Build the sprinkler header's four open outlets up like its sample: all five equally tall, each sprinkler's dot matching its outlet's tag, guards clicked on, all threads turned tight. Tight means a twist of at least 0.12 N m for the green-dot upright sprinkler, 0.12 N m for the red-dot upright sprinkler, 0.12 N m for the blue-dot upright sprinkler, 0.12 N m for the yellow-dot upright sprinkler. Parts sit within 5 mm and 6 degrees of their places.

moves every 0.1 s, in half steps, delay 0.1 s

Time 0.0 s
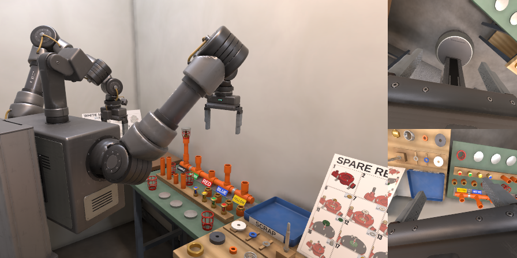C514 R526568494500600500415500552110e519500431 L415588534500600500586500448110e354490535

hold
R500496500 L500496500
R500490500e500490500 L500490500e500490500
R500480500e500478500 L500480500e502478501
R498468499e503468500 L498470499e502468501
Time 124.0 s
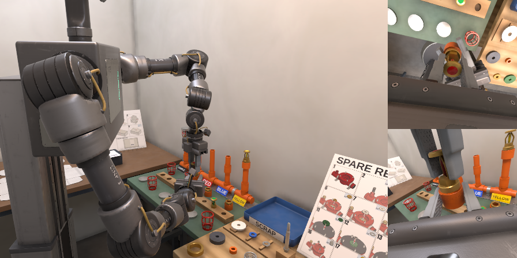C514 R502624519520500598598500480037e467606393 L500615513500600500562500422029e500510563

R498500499500496500529
hold
hold
hold
hold
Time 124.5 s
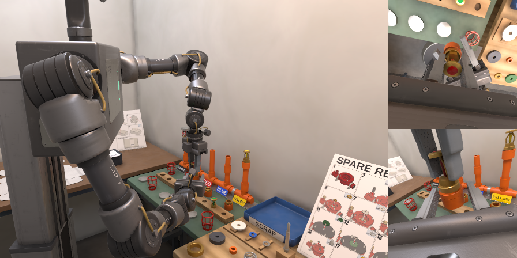C514 R502624519519500598598500481062e467605393 L500615513500600500561500420029e500511563

hold
R498500493 L500492500
R495500484 L500482500
R493498470 L501464506500496500500
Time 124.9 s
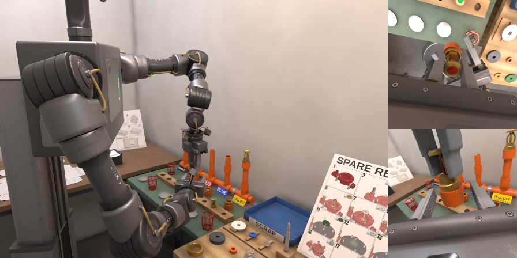C514 R501624518518500598598500482066e468605393 L500614513500600500561500421029e500510563

R492498457 L504444515500486500500
R489500444 L510438540500478500500
R486500435 L517446570500472500500
R486500435 L523462592500468500500e438466573
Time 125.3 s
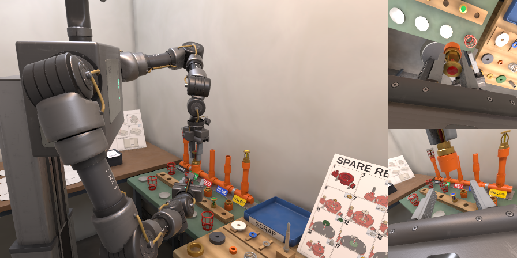C514 R499624507518500598598500482066e466606383 L502603519500600500570500428029e496502568

R488500443 L525478604500466500500e434482571
R492500454 L525488606500466500500e432512574
R494500465 L526494605500466500500e435522566
R496500479 L528498606501466498500
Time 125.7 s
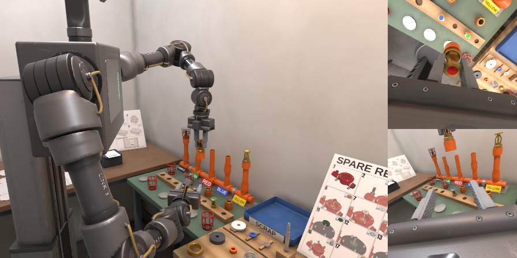C514 R497624496518500598598500482066e464605371 L508599541500600499586500448029e482499585

L528500606503466500500
R500498497 L526498605503466500500
L528498603500466500500
L526500605500468500500
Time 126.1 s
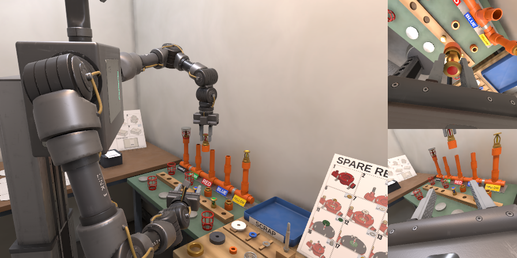C514 R497624494518500598598500482066e463605368 L514599564500600500596500472029e470501595

L526502605501468498500
L526506602503468500500
L527510598502468501500e503508500
L524516585501470498500e512508494
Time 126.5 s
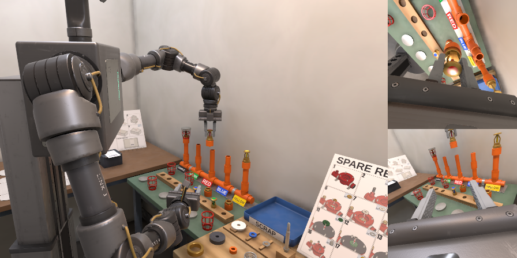C514 R497624494518500598598500482066e463605368 L520600587499600500600500496029e466504598

L519522564501476498500e511516496
L512524544503484500500
L506522522501490498500
L502514507501494498500
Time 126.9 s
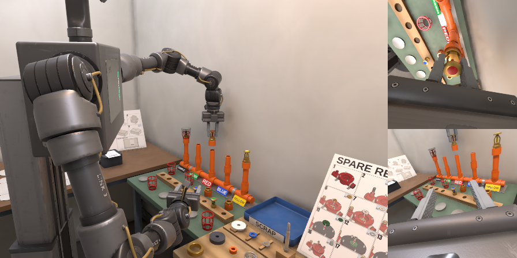C514 R497624494518500598598500482066e463605368 L523605600500600500599500512029e468507597

hold
L500498497500500500500
hold
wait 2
R500500500 L500508500
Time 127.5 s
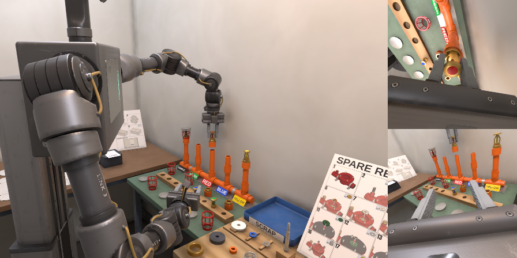C514 R497624494518500598598500482066e463605368 L523606600500600500599500514029e468509597

L503516500
L503526500
L500530500
L500532500
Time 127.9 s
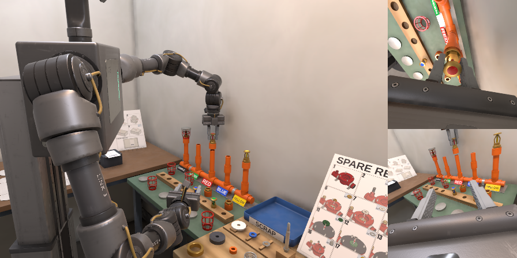C514 R497624494518500598598500482066e463605368 L524610600500600500599500514029e469511597

L500528500
L498520499
L498512499
L501506498
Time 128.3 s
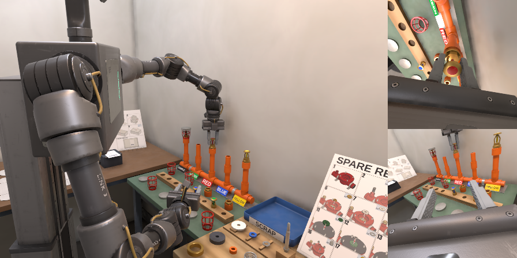C514 R497624494518500598598500482066e463605368 L524616601500600500599500514029e471514596

hold
hold
L499502502
L499502502500500500515
hold
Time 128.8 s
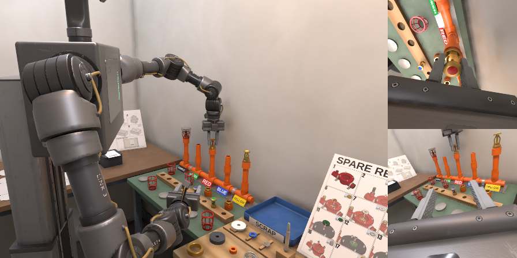C514 R497624494518500598598500482066e463605368 L524616600500600500599500514029e471515596

hold
hold
hold
L498490499
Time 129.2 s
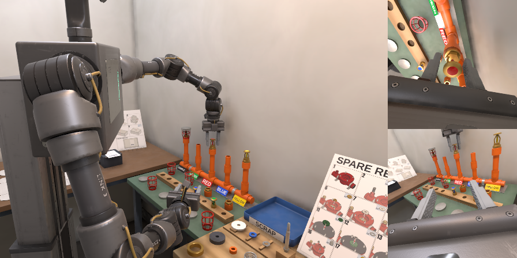C514 R497624494518500598598500482066e463605368 L524617601500600500599500514044e471515596

L498476499
L500460500
L501452498
L500464493500498500500
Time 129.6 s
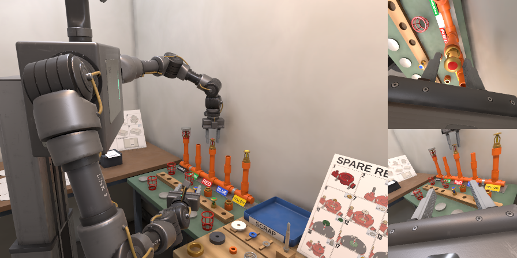C514 R497624494518500598598500482066e463605368 L524612601500600500599500514044e470512597

L501488486500492500500
L504520475500484500500
L504548461499476502500
L500564447500470500500
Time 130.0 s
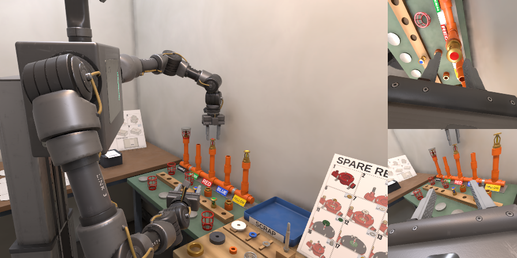C514 R497624494518500598598500482066e463605368 L524609598500600500598500520044e469511597

L488568439500466500500
L478564433500464500500
L468560433500464500500
L462554434500464500500
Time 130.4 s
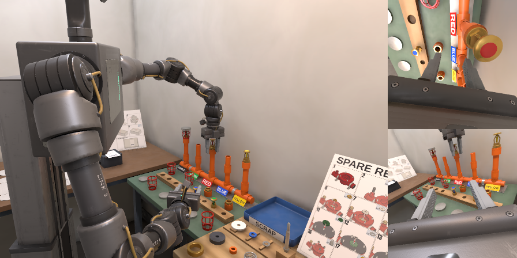C514 R497624494518500598598500482066e463605368 L522623585499600500590500544044e472520595

L458550433498464499503e498530499
L454548431498464499500
L452546431500464500500
L451548436500466500500
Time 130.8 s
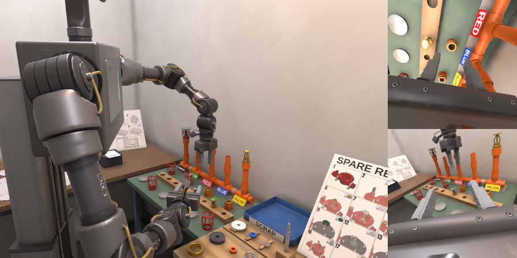C514 R497624494518500598598500482066e463605368 L513635570500600500575500566047e472527595

L456552442500468500500
L467552458500472500500
L478546473498476499500
L488534486498484499500
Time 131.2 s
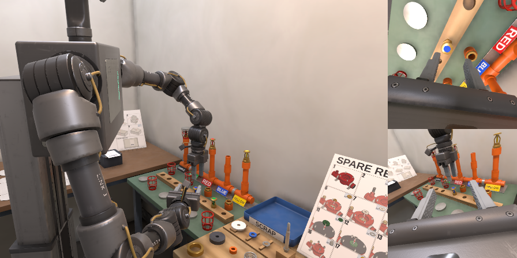C514 R497624494518500598598500482066e463605368 L503646558500600501557500582047e472536592

L496524495500490500500
hold
L500502500
hold
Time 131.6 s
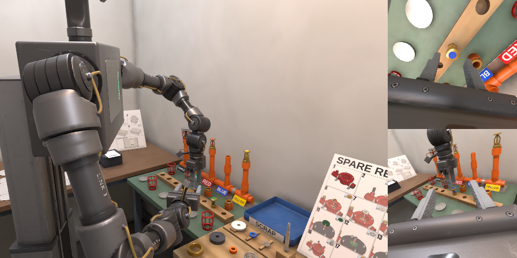C514 R497624494518500598598500482066e463605368 L502651556500600500550500587047e472540591

hold
L497508500
L497518500
L500532500
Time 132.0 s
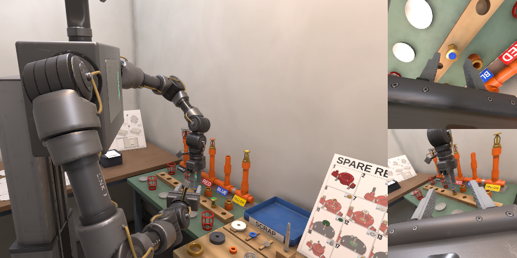C514 R497624494518500598598500482066e463605368 L502652556500600500550500587047e472541591

L503544500
L500546500
L500540500
L498530499
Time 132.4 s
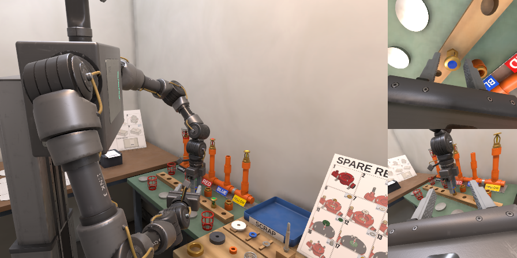C514 R497624494518500598598500482066e463605368 L502662557499600500550500587047e473546588

L500518500
L500508500
hold
hold
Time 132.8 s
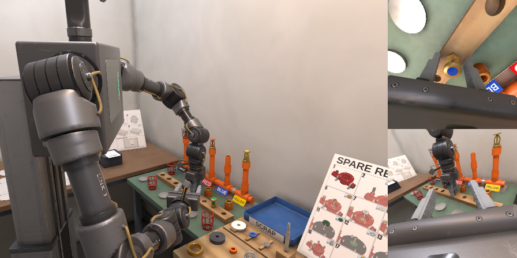C514 R497624494518500598598500482066e463605368 L502665556500600500550500587047e473549587

L500498500500500500460
L500498500500500500460
L500500500500500500460
L500500500500500500460
hold
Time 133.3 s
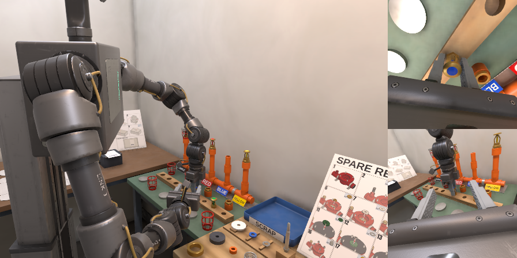C514 R497624494518500598598500482066e463605368 L502665556500600500550500587029e473549587

hold
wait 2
L500488500
L500478500
L502474501500494500500
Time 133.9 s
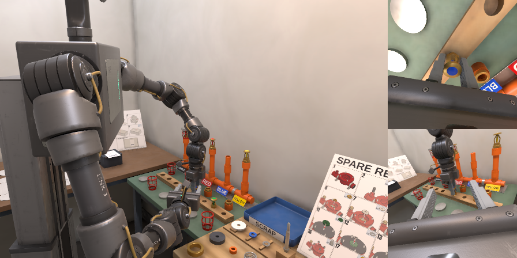C514 R497624494518500598598500482066e463605368 L502663556500600500550500587028e473549587

L502476501500486500500
L505482504500476500500
L510490507500468500500e500494503
L511494508500464500500e502496501
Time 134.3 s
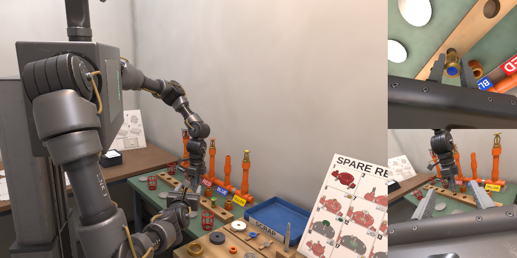C514 R497624494518500598598500482066e463605368 L503659557500600500538500593028e472546589

L511494508500462500500
L511494508500462500500
L508494509500462500500
L510492510500462500500
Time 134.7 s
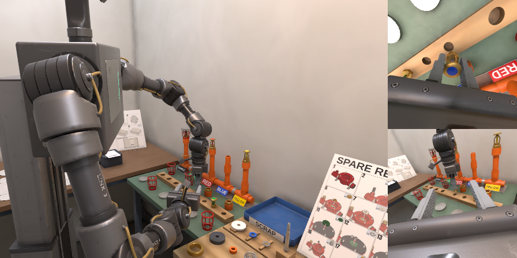C514 R497624494518500598598500482066e463605368 L505658559500600500510500599028e472546589

L511494508500464500500
L512494507500464500500
L510494507500462500500
L511494508500462500500
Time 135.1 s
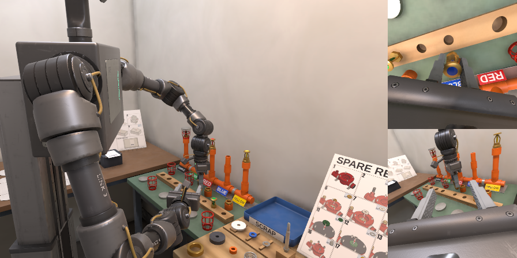C514 R497624494518500598598500482066e463605368 L508657561500600500482500598028e471546590

L510494510500462500500
L511494508500462500500
L511494508501462498500
L511494508501462498500
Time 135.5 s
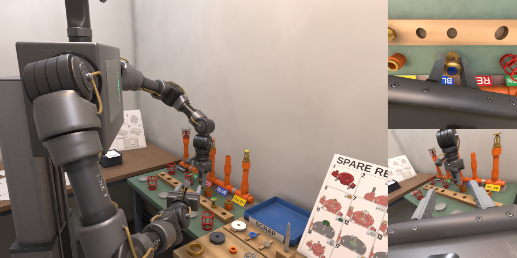C514 R497624494518500598598500482066e463605368 L510655563500600500454500589028e471547590

L508494509500462500500
L510494507500464500500
L511494508500464500500
L511494508500462500500e504496498
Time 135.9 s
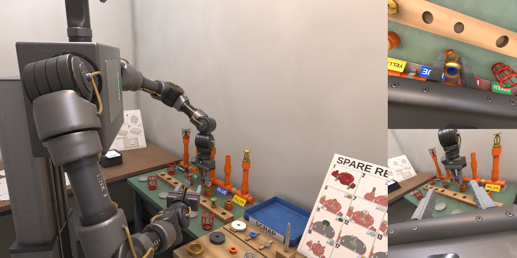C514 R497624494518500598598500482066e463605368 L512654565500600500431500573028e470548590

L511494508500462500500
L511494508500462500500
L510496507500464500500
L511494508500464500500
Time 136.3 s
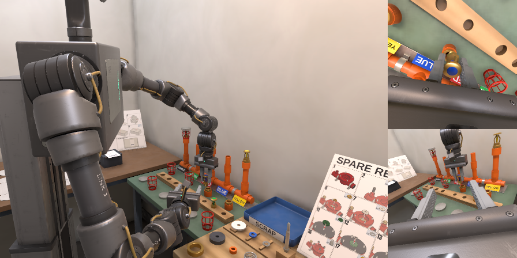C514 R497624494518500598598500482066e463605368 L515653567500600500413500550028e471547590

L511494508500464500500
L510496507500468500500
L506496505500476500500
L503496502500488500500
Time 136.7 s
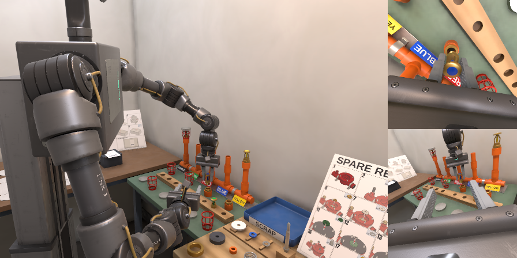C514 R497624494518500598598500482066e463605368 L517652568500600500404500527028e471548589

hold
hold
L500500500500484500500
L500500500500466500500
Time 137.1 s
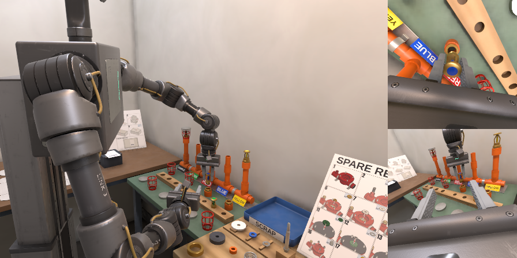C514 R497624494518500598598500482066e463605368 L517652569500600500403500522029e471548589

L500500500500446500500
L500500500500428500500
L500498500500412500500
L500500500500400500500e493512500
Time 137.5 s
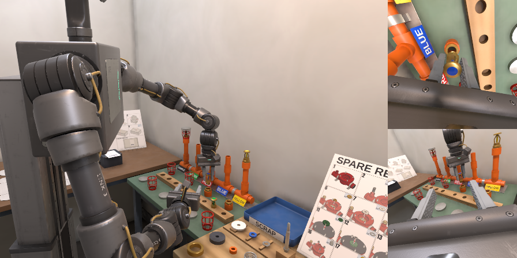C514 R497624494518500598598500482066e463605368 L517652569500600500403500477029e470550589

L500500500500394500500
L498500499500392500500
L498498499500392500500
L500498500500396500500
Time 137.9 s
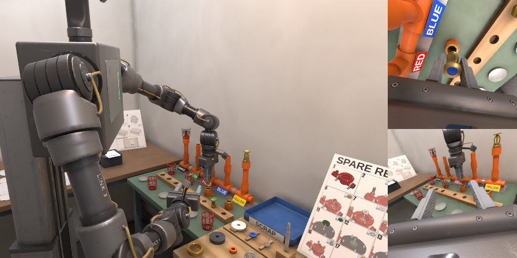C514 R497624494518500598598500482066e463605368 L517652569500600500448500414029e468554589

L500500500500406500500
L500500500500418500500
L498500499500436500500e496504499
L500500500500456500500
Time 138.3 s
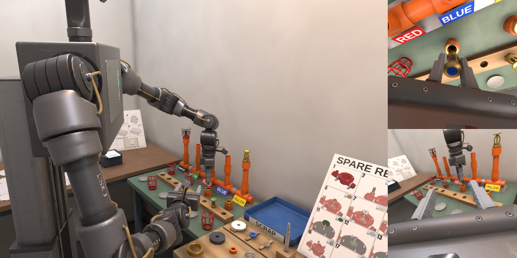C514 R497624494518500598598500482066e463605368 L517652569500600500513500401029e466558588

L502506501500466500500
L502512504500472500500
L502516504501470498500
L502520501501468498500
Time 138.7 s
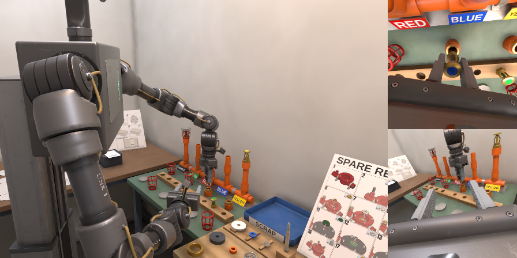C514 R497624494518500598598500482066e463605368 L517654569500600500537500407029e466559587

L501522498500468500500
L500520500500470500500
L500516500500482500500
L500516500500496500500
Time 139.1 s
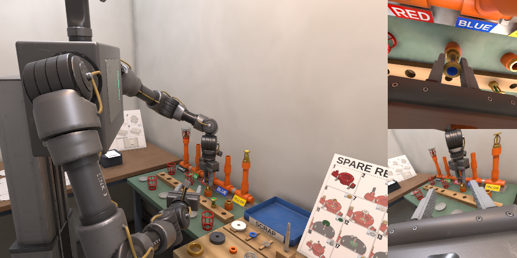C514 R497624494518500598598500482066e463605368 L517659569500600500557500418029e466562585

L500516500500514500500
L500514500500530500500
L500514500500548500500
L499514502498566499500
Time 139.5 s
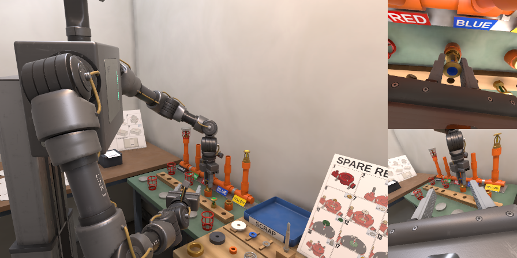C514 R496624494518500598598500482066e463605368 L518660569500600501545501411029e466563584

L499514502497582500500
L499514502499592502500e512486501
L499514502500598500500e514484501
L499514502500600500500e512486501
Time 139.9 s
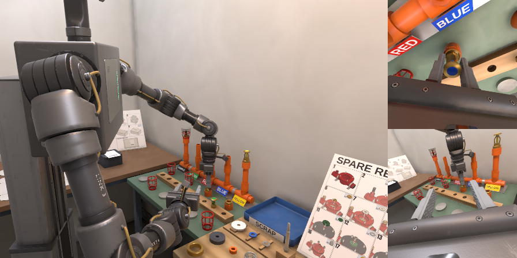C514 R496624494518500598598500482066e463605368 L518660569501600500485501401029e468560585

L499514502500598503500e514488498
L499514502500600503500e515488496
L498514503502598501500e515488496
L498514503502600501500
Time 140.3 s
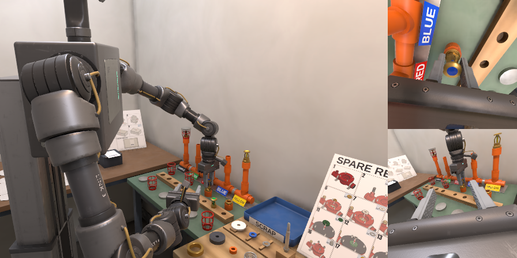C514 R496624494518500598598500482066e463605368 L518660569501600500423501436029e470556586

L498514503502600501500
L499514502502598501500
L499514502502588501500
L499510502502576501500
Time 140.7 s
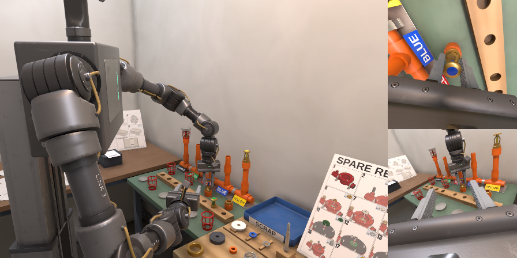C514 R496624494518500598598500482066e463605368 L518660569501600500400501502029e473552586

L499506502502560501500
L499500502502542501500
L499492502502522501500
L497482498500506500500
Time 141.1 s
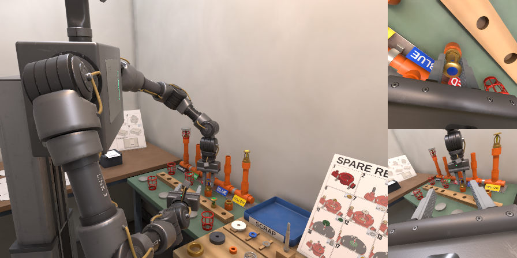C514 R497624494518500598598500482066e463605368 L518660569500600500408500540029e474550586

L493470482500492500500
L488462466499482502500e501480508
L486452449499472502500e501478508
L482444437500466500500e502480507
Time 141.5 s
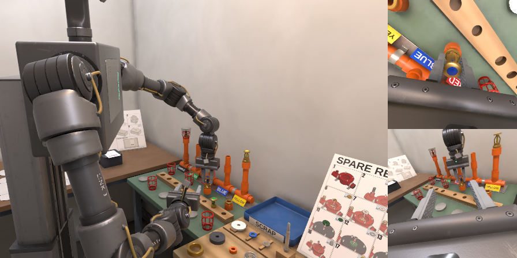C514 R497624494518500598598500482066e463605368 L516653564500600500405500532029e474547588

L480442430500466500500
L480442430500464500500
L479444432499464502500
L478442429499464502500
